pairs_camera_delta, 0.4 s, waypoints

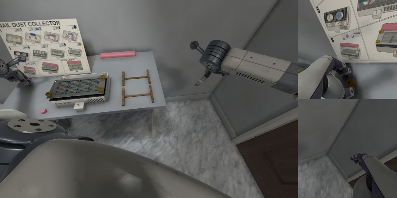R 298 -104 579, 1 51 86, 84 -47 27, 96, tips 15 -29 113, 21 122 114, 4 122 115, -12 123 111, -29 119 90. L -735 -98 693, 0 58 81, 70 58 -41, 16, tips 15 -30 124, 24 -62 125, 7 -62 125, -10 -40 59, -21 -39 54. Base. Head 23 54. Camera 521, 0 -58 -81

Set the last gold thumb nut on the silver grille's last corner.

R: position x=+0 y=+0 z=+0 thumb thumb_x=+0 thumb_y=+0 thumb_z=+0 index index_x=+0 index_y=+0 index_z=+0 middle middle_x=+0 middle_y=+0 middle_z=-1 ring ring_x=+0 ring_y=+1 ring_z=+0 little little_x=+0 little_y=+0 little_z=+0 | L: position x=+4 y=-21 z=-31 grip=-15 thumb thumb_x=+1 thumb_y=-13 thumb_z=-4 index index_x=-1 index_y=+7 index_z=-2 middle middle_x=+0 middle_y=+6 middle_z=-2 ring ring_x=-1 ring_y=-2 ring_z=-3 little little_x=+0 little_y=-1 little_z=-2 | base forward=+0 left=+0 turn_left=+0.0
